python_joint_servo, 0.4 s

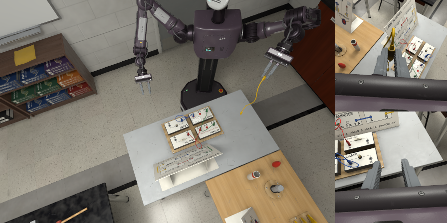R joints 15 138 -65 128 25 11 -78, 419 -451 287, 79 19 -58, 24 -97 0, 36. L joints 156 57 -108 101 -69 30 -65, 514 194 624, 63 -44 -64, -57 -82 0, 11. Torso joints 720. Base. Camera 1094 -164 1437, -42 -10 -90, -7 99 -8
right.servo_j([0.254, 2.410, -1.136, 2.232, 0.437, 0.184, -1.363])
right.gripper.move(0.036)
left.servo_j([2.727, 1.001, -1.880, 1.760, -1.198, 0.521, -1.133])
left.gripper.move(0.011)
torso.move(0.720)
base.move(0.000, 0.000, 0.000)

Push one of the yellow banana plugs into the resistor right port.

left.servo_j([2.728, 0.999, -1.880, 1.758, -1.199, 0.520, -1.132])
left.gripper.move(0.000)
